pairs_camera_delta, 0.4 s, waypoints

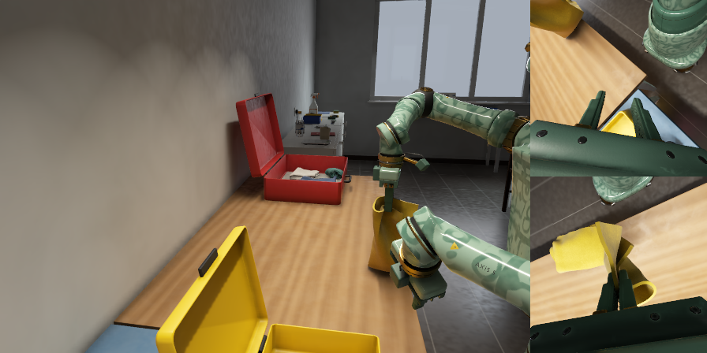R 346 84 1175, 3 95 30, -36 29 -89, 5. L 287 227 824, 16 64 75, 28 70 -65, 41. Base. Camera 621, -1 -97 -26

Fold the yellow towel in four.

R: position x=-6 y=+2 z=-3 rotation rx=+0.6 ry=+0.9 rz=+0.2 grip=-2 | L: position x=+4 y=-2 z=-5 rotation rx=-5.0 ry=+6.1 rz=+9.7 grip=+4 | base forward=+0 left=+0 turn_left=+0.0
